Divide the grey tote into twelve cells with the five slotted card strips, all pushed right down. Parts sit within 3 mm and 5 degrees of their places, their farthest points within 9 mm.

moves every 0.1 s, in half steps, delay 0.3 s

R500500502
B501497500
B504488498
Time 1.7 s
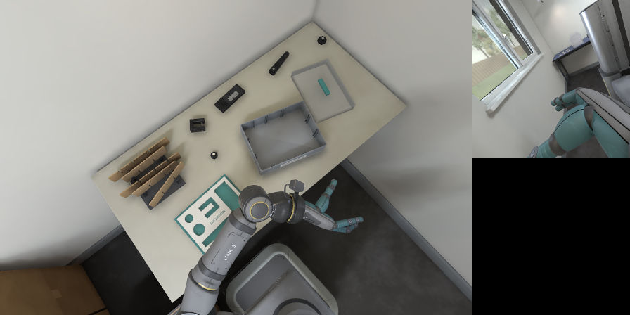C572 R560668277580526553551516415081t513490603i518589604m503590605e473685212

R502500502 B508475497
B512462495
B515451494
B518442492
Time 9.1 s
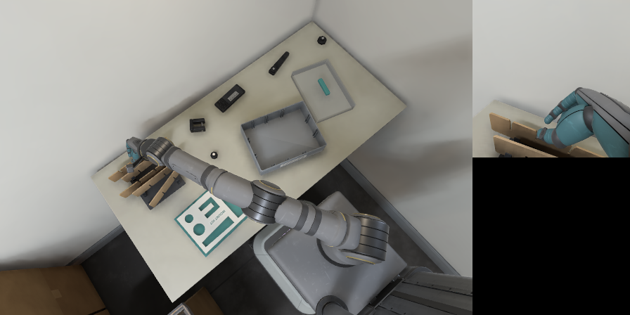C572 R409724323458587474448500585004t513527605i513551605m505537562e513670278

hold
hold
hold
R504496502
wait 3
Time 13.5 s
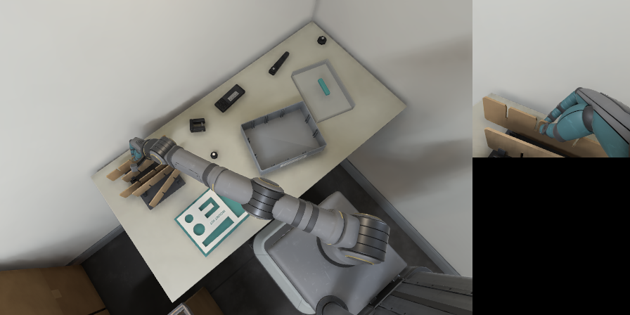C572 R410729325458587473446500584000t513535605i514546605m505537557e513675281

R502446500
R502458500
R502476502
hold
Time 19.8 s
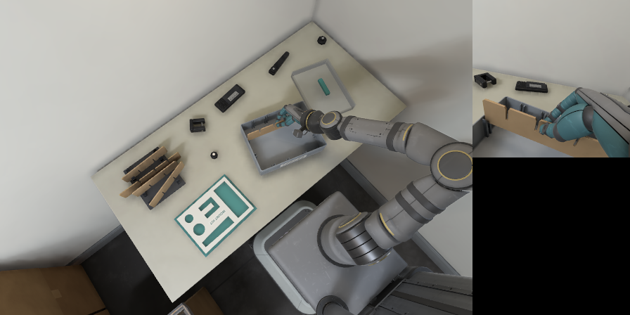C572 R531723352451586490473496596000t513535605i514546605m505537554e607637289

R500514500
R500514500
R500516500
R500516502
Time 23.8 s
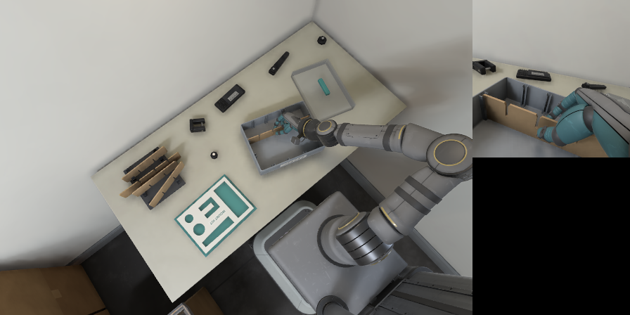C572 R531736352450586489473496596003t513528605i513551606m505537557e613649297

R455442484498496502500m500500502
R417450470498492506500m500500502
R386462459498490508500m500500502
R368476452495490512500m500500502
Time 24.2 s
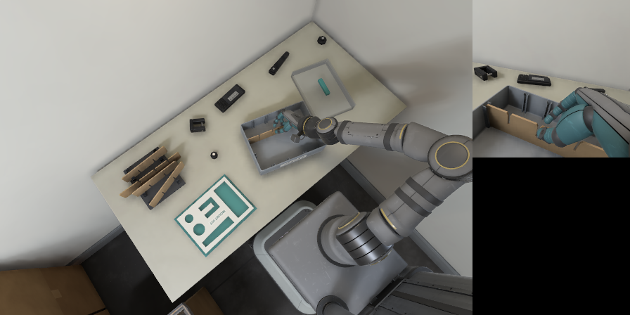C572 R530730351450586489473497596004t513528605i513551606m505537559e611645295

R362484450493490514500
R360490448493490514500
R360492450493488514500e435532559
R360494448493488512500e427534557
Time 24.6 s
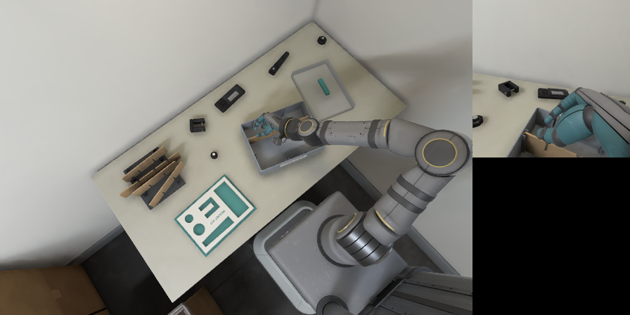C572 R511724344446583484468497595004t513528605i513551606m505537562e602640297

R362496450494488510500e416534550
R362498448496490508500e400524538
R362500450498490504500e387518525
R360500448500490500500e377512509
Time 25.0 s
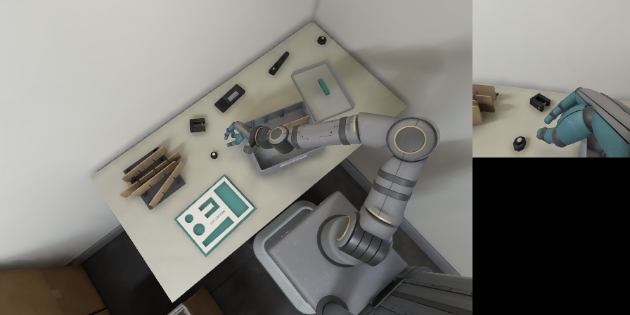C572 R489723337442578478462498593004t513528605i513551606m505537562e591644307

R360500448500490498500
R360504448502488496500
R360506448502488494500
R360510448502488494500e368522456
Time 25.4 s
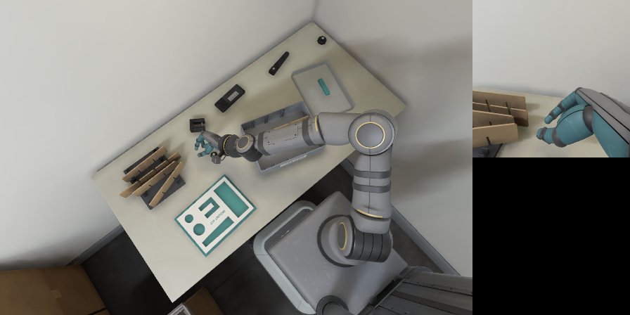C572 R462722327442576472456499590004t513528605i513551606m505537562e572647312

R366512450502490496500e380534455
R382516457502492498500e400548463
R405514466500494500500e421548470
R435512477500496500500
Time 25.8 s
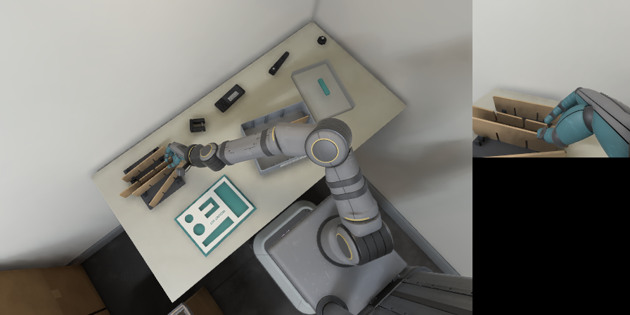C572 R437724317446578469449500586004t513528605i513551606m505537562e548649306

R460508488
R482504495
hold
hold
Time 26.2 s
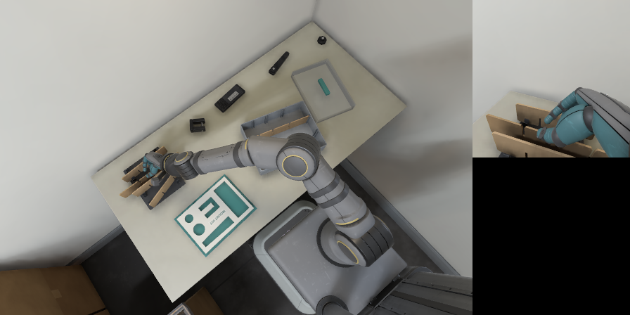C572 R421727311448579466446501584004t513528605i513551606m505537562e533657301

hold
hold
hold
R502498502
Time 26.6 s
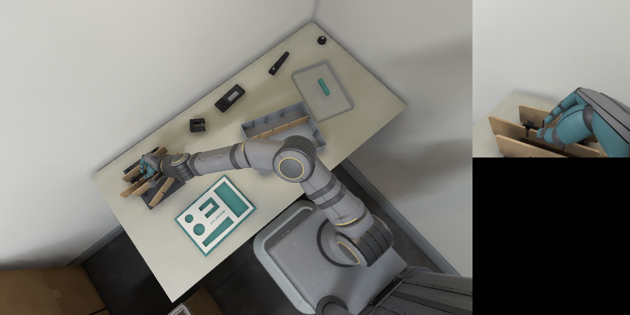C572 R420727311448579467446500584004t513528605i513551606m505537562e531659300

hold
hold
R502500504504500494500
R502502506509498488500
R502504506511498482500
R502504504513498481500
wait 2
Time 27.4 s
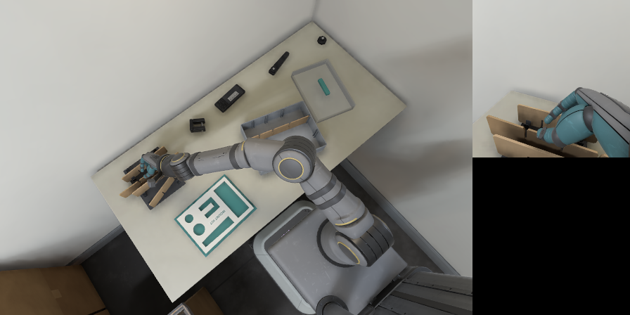C572 R420727311450581468446500584004t513528605i513551606m505537562e531659300

hold
hold
R502500504496502506500
R502502504491502514500
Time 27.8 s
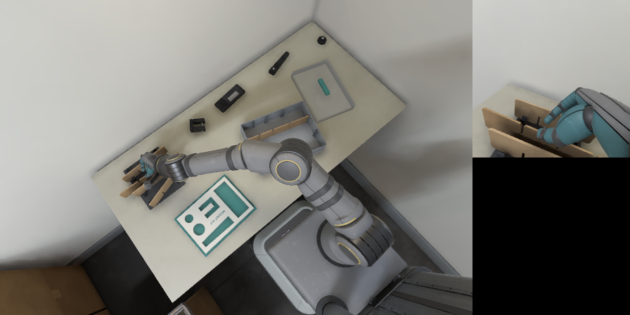C572 R420728312458586473445500584004t513528605i513551606m505537562e529660299

R504504504489502518500
R504506502489502520500
R504508500491500514500
R502512500
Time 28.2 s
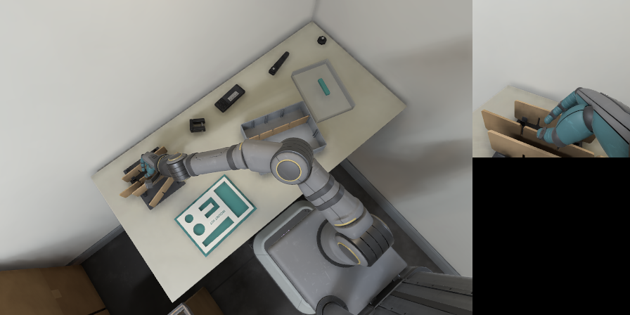C572 R420728312454584471446500584004t513528605i513551606m505537562e530660299

R502516500
R502518500
R502514500
R502510500
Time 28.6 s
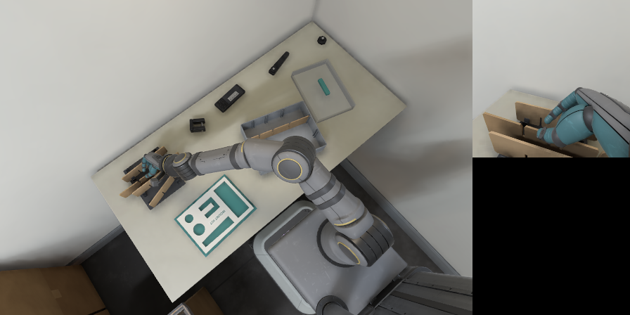C572 R420730312448579467446500584004t513528605i513551606m505537562e531659300

hold
hold
hold
Rt500505500i501497500
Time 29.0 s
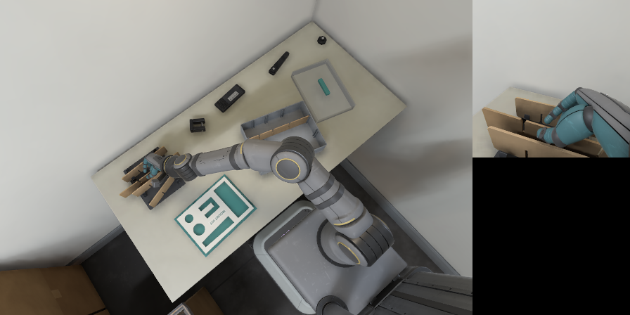C572 R421733312448579467446500584004t513528605i513551606m505537562e530661300

Rt500507499i501495500
Rt500507499i501494500
Rt499506500i500494500
R500498502t499502500
R500494502t501504498i501495498m500500499
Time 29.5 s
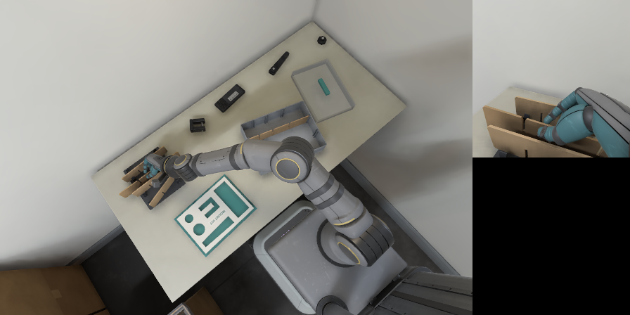C572 R421733312448579467446500584000t513531605i514549606m505537562e530661301

R500490502t501506497i501493497m500500497
R500478500t501507497
R502468500t500509497i501492497m500500497
R502454500m500500497
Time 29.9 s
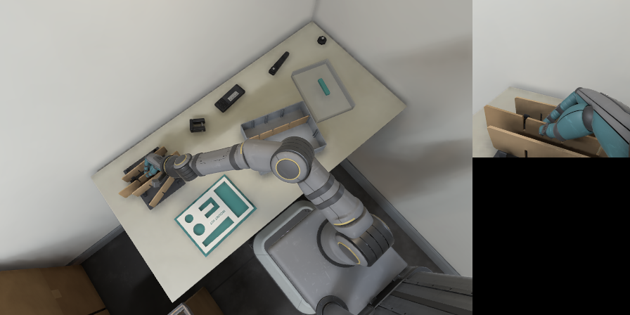C572 R421733312448579467446500584000t513533605i514546606m505537562e530661300

R502444502t501509498
R502436502
R502436500m500500497
R502446500
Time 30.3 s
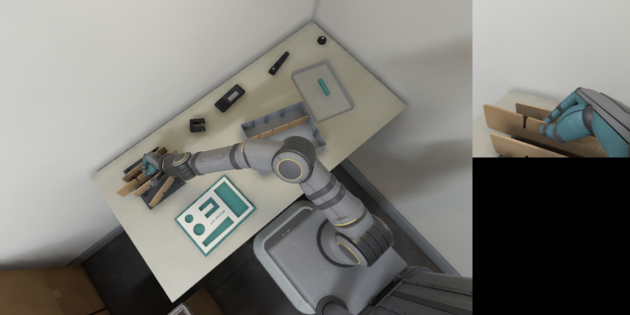C572 R420728312448579467446500584000t513534604i514545605m505537558e531658300

R500460500
R500476502
hold
hold
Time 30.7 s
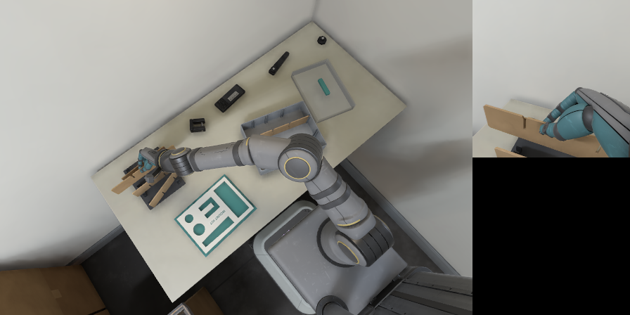C572 R421718312448579467446500584000t513535605i514546606m506537555e534654299

hold
R506498504500504500500
R512498509500510500500
R521496519500522500500
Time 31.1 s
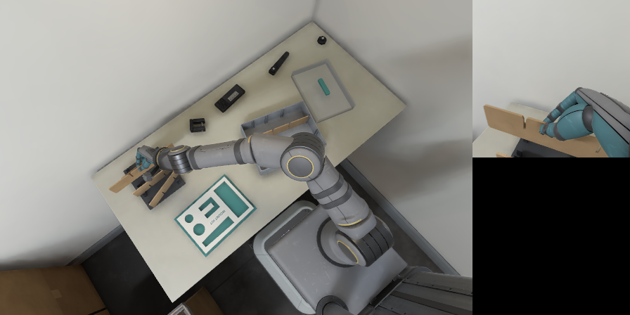C572 R421715312448579467446500584000t513535605i514546606m506537555e534653300

R531496527500532500500
R542494538500542498500
R552494544500550498500
R558494551500556500500
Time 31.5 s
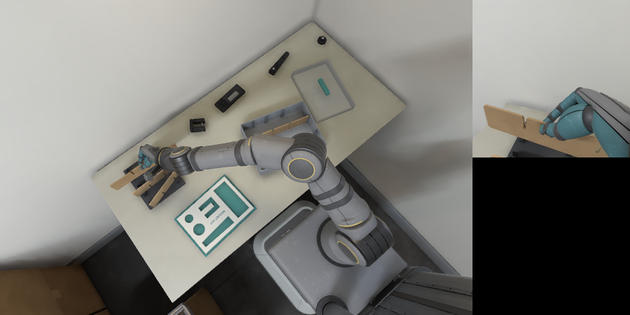C572 R422715314446579471453500588000t513535605i514546606m506537555e535651298

R560494549502558500500
R560494547502558500500
R560494545500558498500
R562496545500558500500
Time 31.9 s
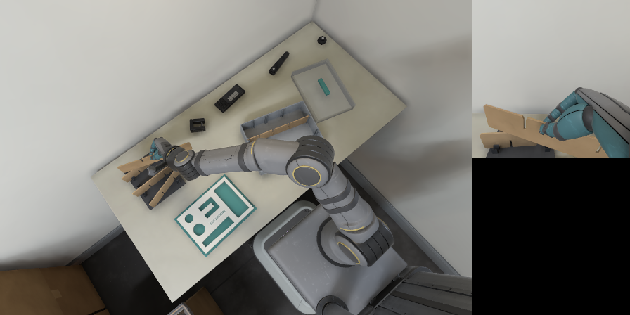C572 R431714322440579488481500598000t513535605i514546606m506537555e536645294

R562496543500560498500
R564496541500558498500
R564496539500558498500
R564496539500558500500
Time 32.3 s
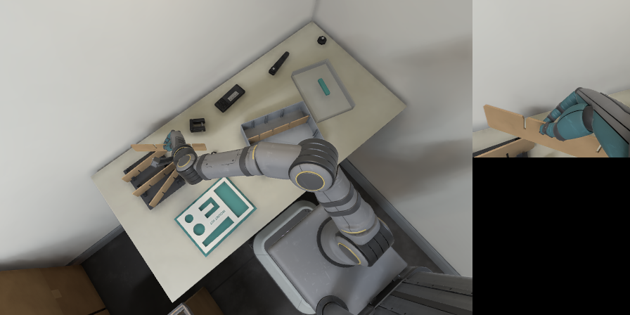C572 R441713331439579509515500599000t513535605i514546606m506537555e537642291

R564498537502558500500
R567498535500558498500
R567498531500558498500
R569498529500558498500
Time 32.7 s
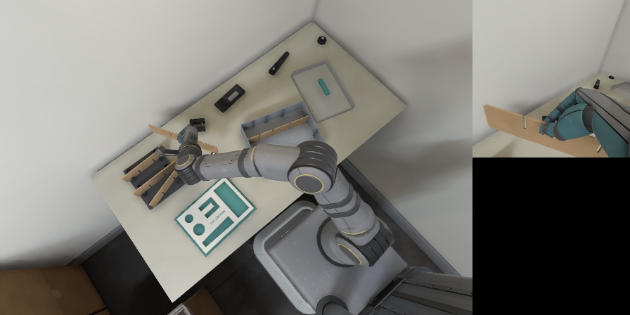C572 R453712338446579530548500588000t513535605i514546606m506537555e536641290

R569498527500558498500
R571500525500558498500
R571498521500558500500
R571500517500558500500
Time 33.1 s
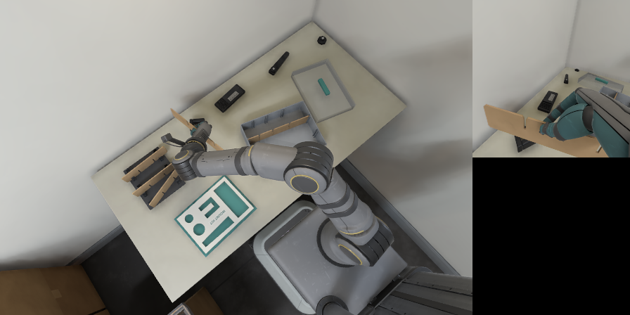C572 R465712344460579546575499566000t513535605i514546606m506537555e535643290

R571500515500558500500
R571500513500558498500
R574500511500558498500
R574500509500558498500
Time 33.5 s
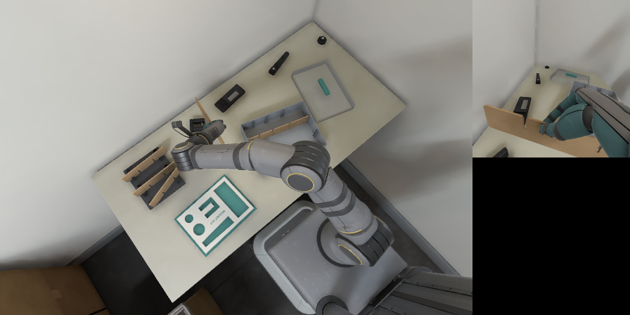C572 R478712347478579557593499536000t513535605i514546606m506537555e534645292

R576502505500558500500
R574502503500558500500
R574502499500558500500
R574502499500558498500
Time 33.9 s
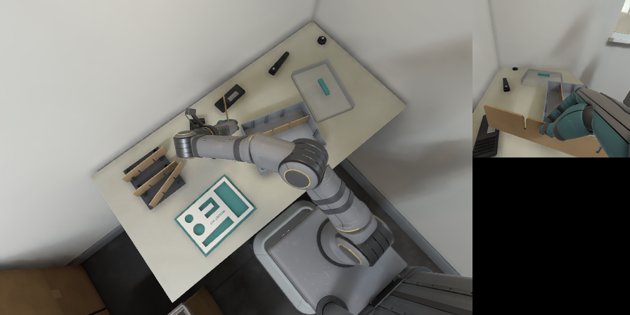C572 R491712349499579561600499502000t513535605i514546606m506537555e533648294

R574504495500558498500
R574504493500558500500
R572504491500558500500
R575504489500558500500
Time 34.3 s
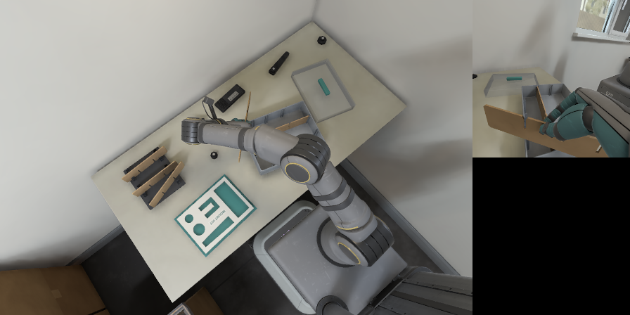C572 R504713349520579558595499468000t513535605i514546606m506537555e535649297

R573506489498558500500
R573506485498558500500
R573508483498558500500
R573508481500558500500
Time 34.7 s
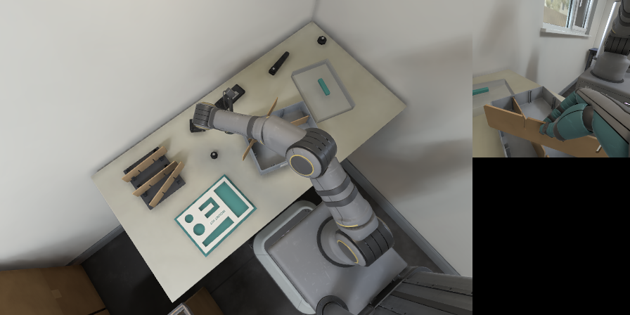C572 R517714347539579547578499438000t513535605i514546606m506537555e538650301

R571508481500556500500
R563508481500552500500
R553508482498544500500
R539506486498532500500
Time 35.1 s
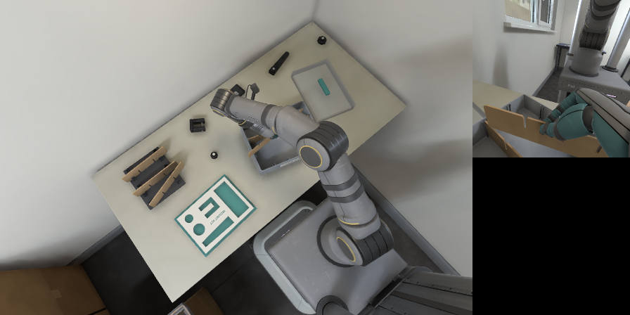C572 R530715343552579531552499415000t513535605i514546606m506537555e544649304

R526504491500520500500t502509497i501492498m500501499
R514500497500512500500
hold
R500500500
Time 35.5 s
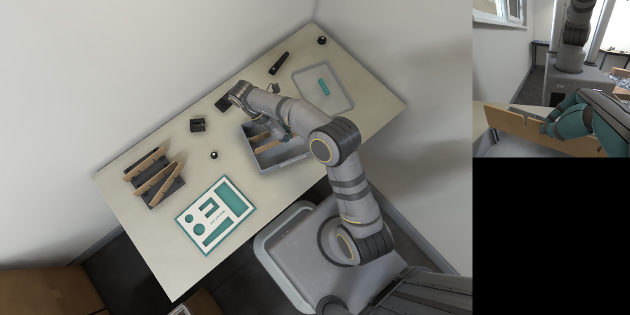C572 R539717339558580517530498404000t513535605i514546606m506537555e550647306

hold
R500500500
hold
hold
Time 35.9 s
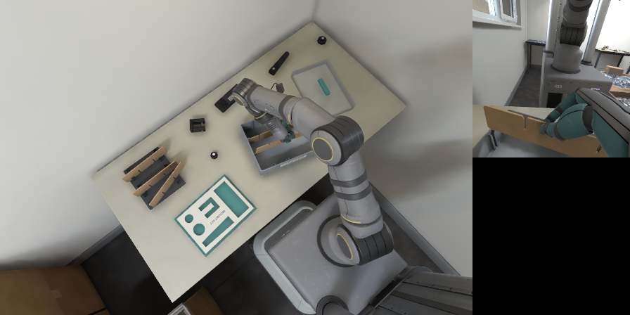C572 R540717339559579514526498403000t513535605i513546606m505538554e551647306

R498506504496498496500
R494514504492498494500
R494518504492498494500
R496518502
R500518502
R500518502
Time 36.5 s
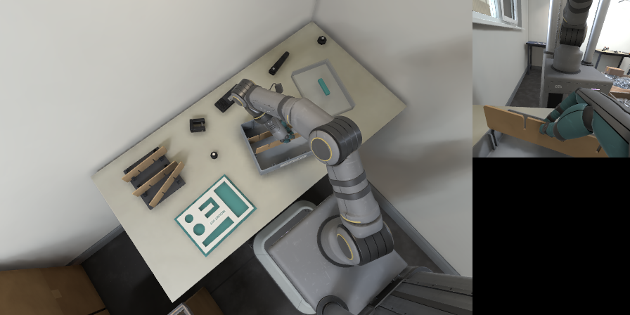C572 R540718339560579514527496404000t513535605i513546606m505538554e550649307

R500514502
hold
hold
hold
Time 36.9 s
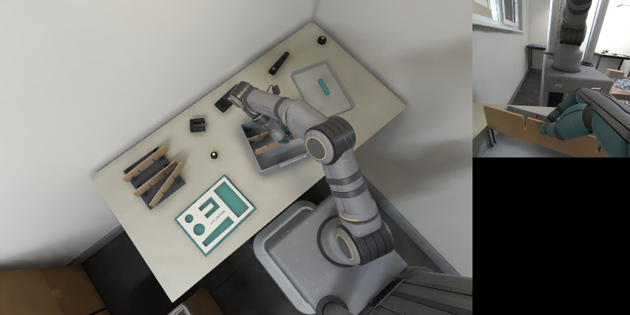C572 R540721340561578512527494404000t513535605i513546606m506538554e549651309

hold
hold
R500500498
hold
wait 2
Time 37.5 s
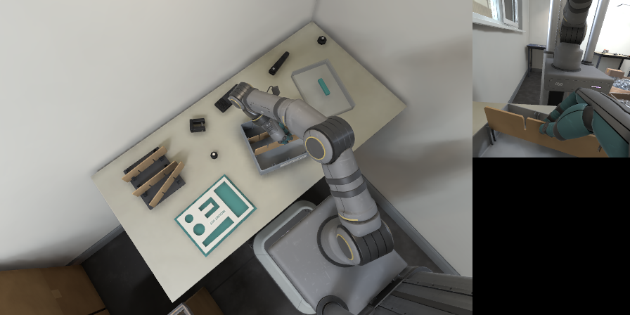C572 R540722340561578512527494404000t513535605i513546606m506538554e549652309

hold
R502500500
R502500500500498498500
R502504500500498496500
R500506500502498494500
R500510500
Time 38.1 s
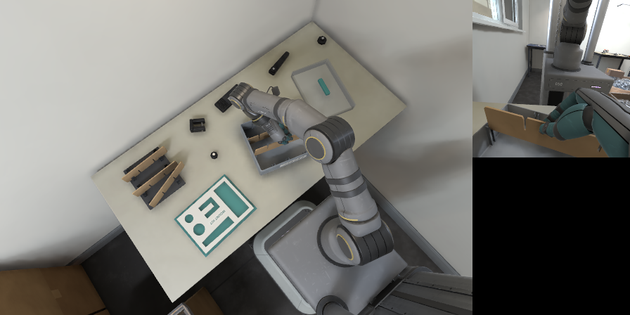C572 R540722339561578512527494404000t513535605i513546606m506538554e549652309

R498512500
R498514500
R498514500
R500514500
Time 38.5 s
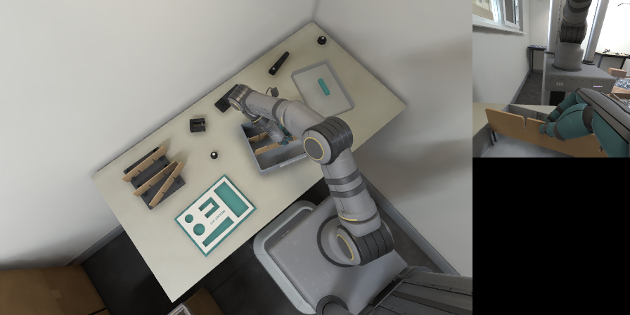C572 R540723339563576513528494404000t513535605i513546606m506538554e548653309

R500514500
R500514500
R500516500
R502516500
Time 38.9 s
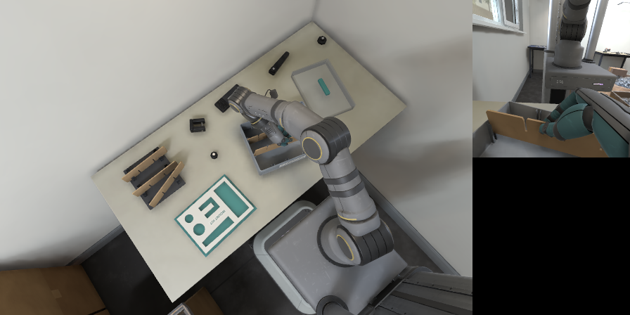C572 R539725339563576514528494404000t513535605i513546606m506538554e548654310

R502516500
R502514500
R500514502
R500514502
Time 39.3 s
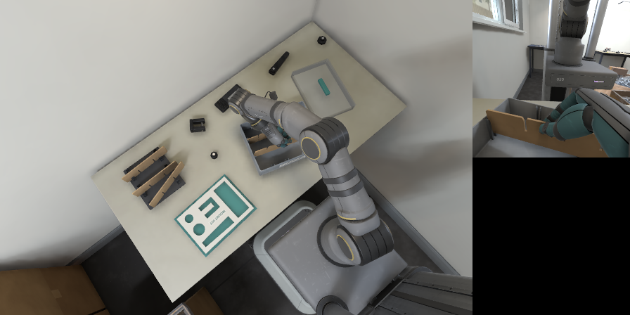C572 R539728339563576514528494404000t513535605i513546606m506538554e547655310

R500514502
R502514500
R502514500
R502514500
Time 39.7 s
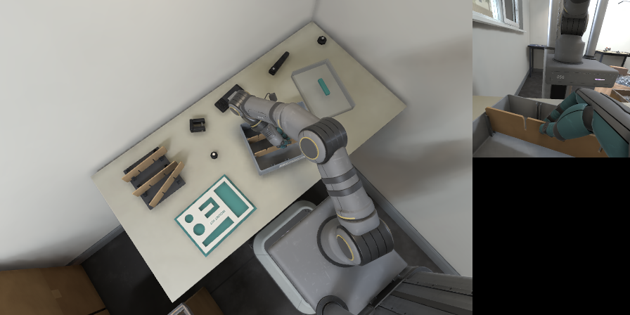C572 R539730339563576514528494404000t513535605i513546606m505538554e547657311

R502514500
R502514500t500508497
R500514500
R500516500
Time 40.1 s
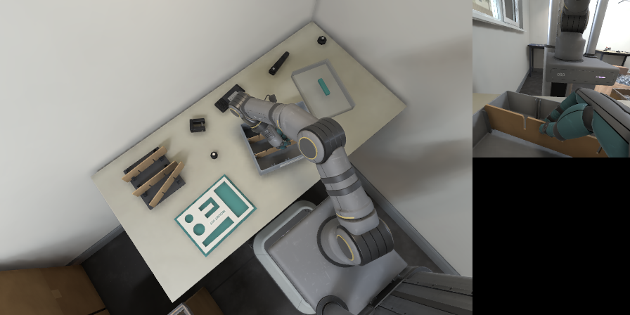C572 R539733339563576514528494404000t513535605i513546606m506538554e546658311

R500518500
R502520500
R500500502
R502496502i502491497
